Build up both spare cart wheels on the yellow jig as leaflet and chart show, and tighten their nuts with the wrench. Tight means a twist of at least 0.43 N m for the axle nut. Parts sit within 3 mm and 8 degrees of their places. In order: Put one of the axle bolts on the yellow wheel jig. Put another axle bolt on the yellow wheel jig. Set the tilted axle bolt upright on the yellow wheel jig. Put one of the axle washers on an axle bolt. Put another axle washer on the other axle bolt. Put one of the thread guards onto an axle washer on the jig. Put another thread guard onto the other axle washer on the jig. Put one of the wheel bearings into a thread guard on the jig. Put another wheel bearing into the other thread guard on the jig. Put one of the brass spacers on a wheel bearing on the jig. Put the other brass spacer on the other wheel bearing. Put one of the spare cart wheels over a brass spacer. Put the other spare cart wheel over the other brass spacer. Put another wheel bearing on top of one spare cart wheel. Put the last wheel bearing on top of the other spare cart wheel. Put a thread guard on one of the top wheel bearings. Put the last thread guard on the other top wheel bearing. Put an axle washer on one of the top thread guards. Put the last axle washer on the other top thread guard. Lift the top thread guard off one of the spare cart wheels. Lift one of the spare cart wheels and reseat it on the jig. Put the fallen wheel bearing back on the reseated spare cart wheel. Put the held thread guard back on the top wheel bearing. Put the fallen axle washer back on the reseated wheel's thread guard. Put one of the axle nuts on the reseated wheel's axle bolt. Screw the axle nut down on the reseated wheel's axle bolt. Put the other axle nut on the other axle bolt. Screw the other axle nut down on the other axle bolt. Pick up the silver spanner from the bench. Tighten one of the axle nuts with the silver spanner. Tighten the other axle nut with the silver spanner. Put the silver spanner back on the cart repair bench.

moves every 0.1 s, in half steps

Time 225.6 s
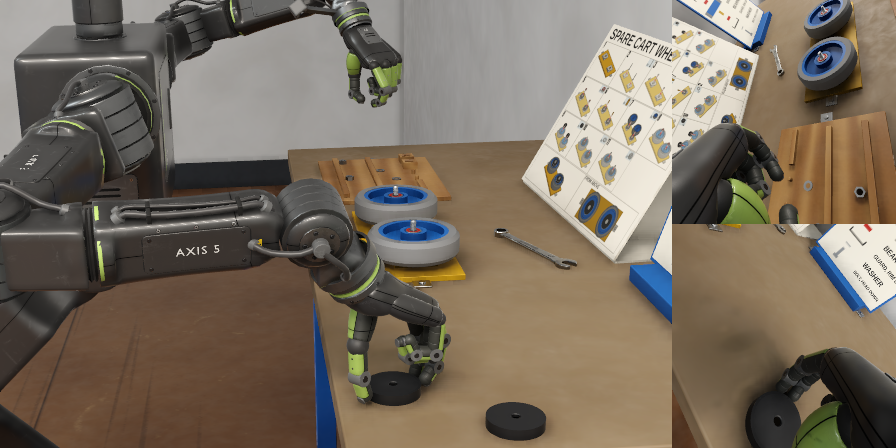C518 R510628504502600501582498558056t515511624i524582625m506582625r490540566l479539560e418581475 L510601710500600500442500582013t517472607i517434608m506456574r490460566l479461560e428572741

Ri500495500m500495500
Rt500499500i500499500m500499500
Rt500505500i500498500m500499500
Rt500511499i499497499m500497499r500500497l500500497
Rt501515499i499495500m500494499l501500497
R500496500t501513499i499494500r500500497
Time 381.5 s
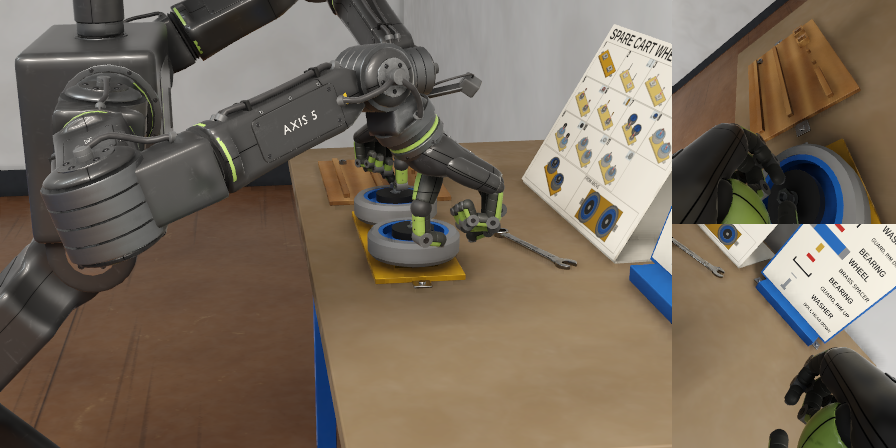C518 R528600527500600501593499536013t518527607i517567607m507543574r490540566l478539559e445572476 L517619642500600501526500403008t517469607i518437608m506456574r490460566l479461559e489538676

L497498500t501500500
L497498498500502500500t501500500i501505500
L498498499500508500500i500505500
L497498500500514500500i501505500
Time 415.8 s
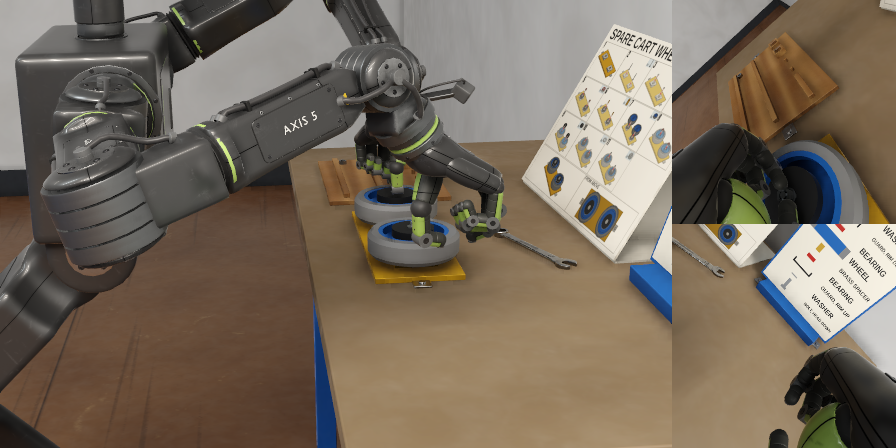C518 R528600527500600501593499536013t518527607i517567607m507543574r490540566l478539559e445573476 L517620642500600500503500400003t518468606i518443608m507457573r490460566l479461559e488536676

L500498503500598500500t500495498m500500497r500500497l501500497e487500553
L501498506498608499500t500495498i501507497m500500497r500500497l501500497
L501498506498608499500m500500497r500500497
L500498503500608500500m500500497r500500497l500500498e463494575
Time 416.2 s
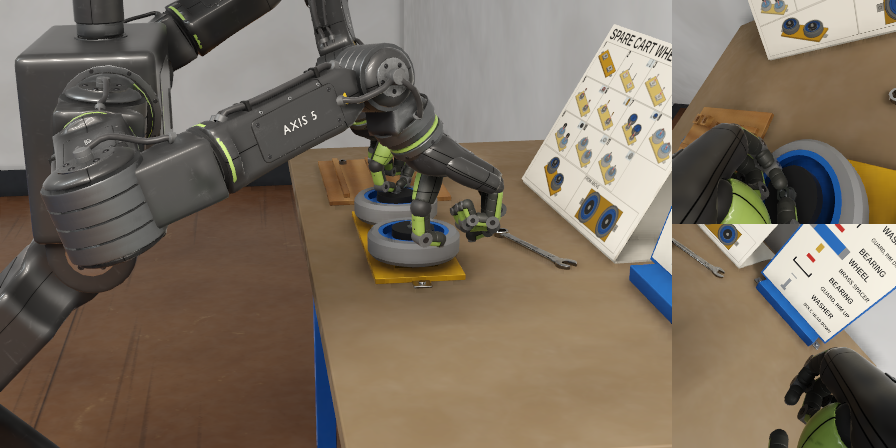C518 R528600527500600501593499536013t518527607i517567607m507543574r490540566l478539559e445572476 L517620642500600499431499427002t518467606i518443608m507456569r490460561l479461555e483536690

L500500500500606500500m500500497r500500497l500500498
L500500500500608500500e450512593
L502500501498606499500m500500497r500499497l500499498
L500498500498598499500e448520576
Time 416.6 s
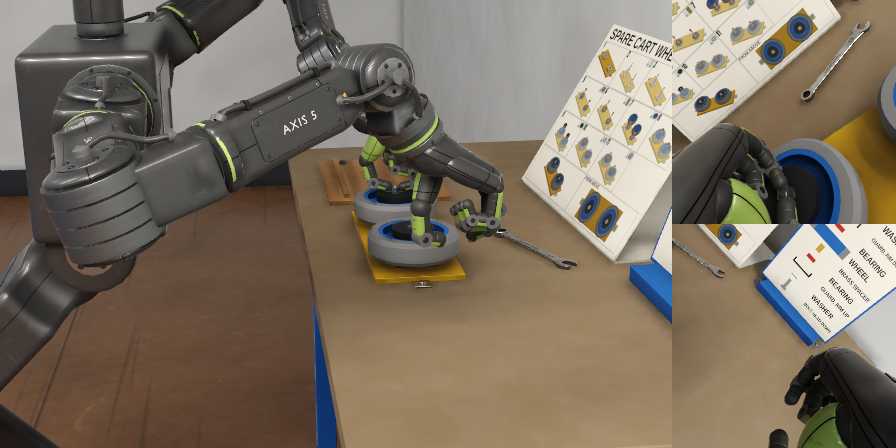C518 R528600527500600501593499536013t518527607i517567607m507543574r490540566l478539559e445572476 L518620642499600500400499500002t518466606i518443608m507456566r490460558l479460553e473538709

L499500502500588500500
L499500502500580500500m500499498r499499499l500499499
L499500502498568499500e476498519
L500500500498558499500
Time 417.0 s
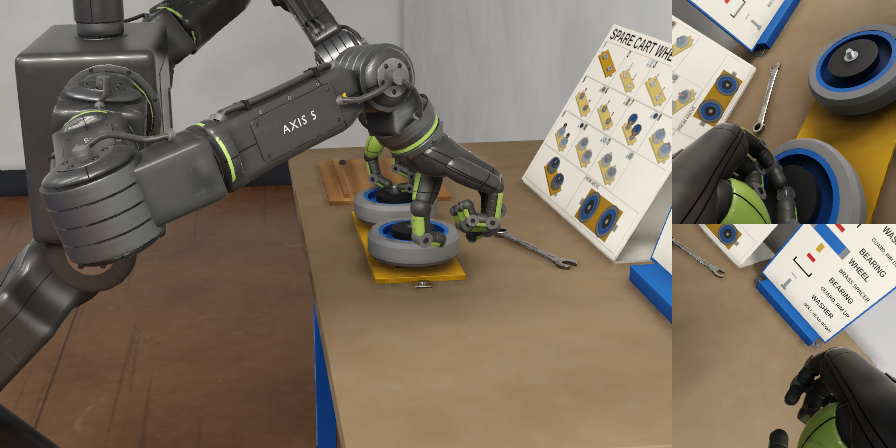C518 R528600527500600501593499536013t518527607i517567607m507543574r490540566l478539559e445572476 L518620642499600500418499557002t518466606i518443608m507456563r490459557l478459551e465540718

L500500500500552500500r500498499l500499499e496520515
L502500501500554500500e503556530
L499500502500560500500e509580532
L499500502500562500500e513584522
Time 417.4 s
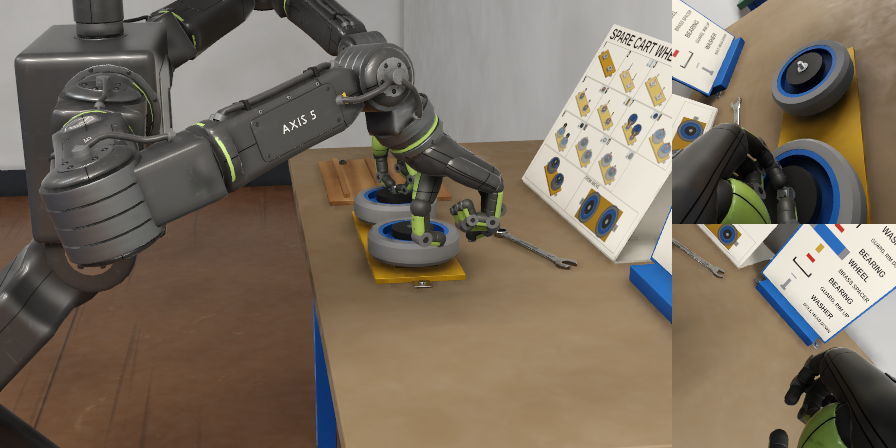C518 R528600527500600501593499536013t518527607i517567607m507543574r490540566l478539559e445572476 L518620641499600500448499585003t518466606i518443608m507455563r490457556l478458551e466549722

L497498500498566499500e520586510
L497498500498580499500e533586493
L497500500501594498500
L496500499501604498500
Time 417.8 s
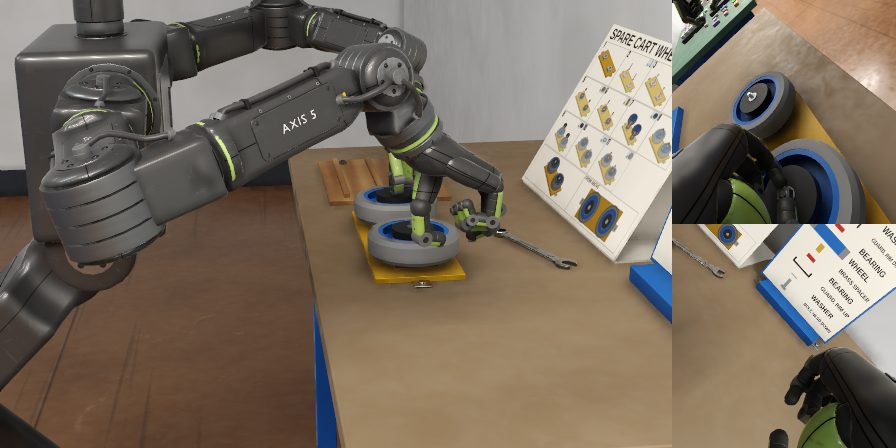C518 R528600527500600501593499536013t518527607i517567607m507543574r490540566l478539559e445572476 L518620641499600500504500600003t518466606i518443608m507455563r490457556l478458550e472566721

L496500499500608500500
L496500499500610500500e561510426
Re500502500 L494500501498610499500
L494498501500610500500e551486416
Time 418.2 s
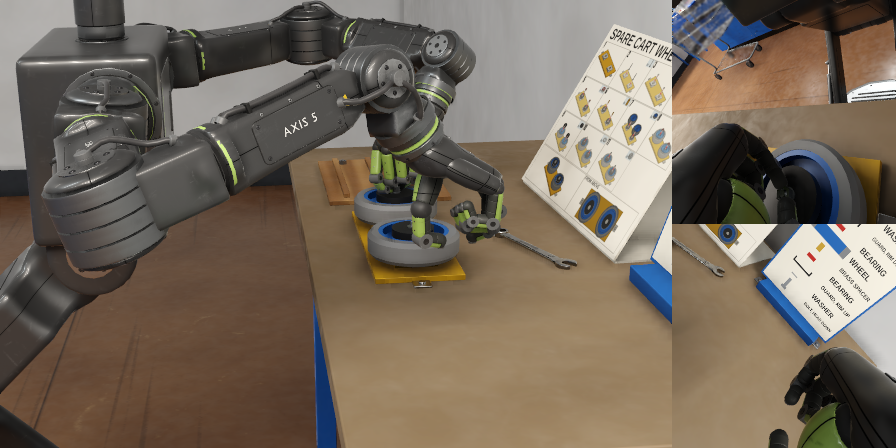C518 R528600526500600501593500536013t518527607i517567607m507543574r490540566l478539559e445573476 L517620640500600499576501565002t518466606i518443608m507455563r490457556l478458550e486569706

Re498494499 L496498502501608498500
L498498503501608498500
L498498503501608498500e525458426
L498498503501592498500e513438440
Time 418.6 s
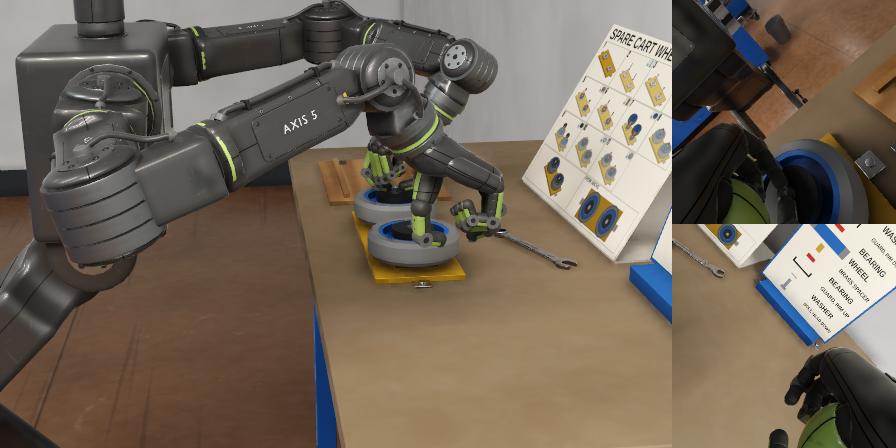C518 R528600527500600501593499536013t518527607i517567607m507543574r490540566l478539559e445572476 L517620640499600499598501481002t518466606i518443608m507455563r490457556l478458550e494561687

L496498505502570497500e504446458
L496498505501540498500
hold
hold
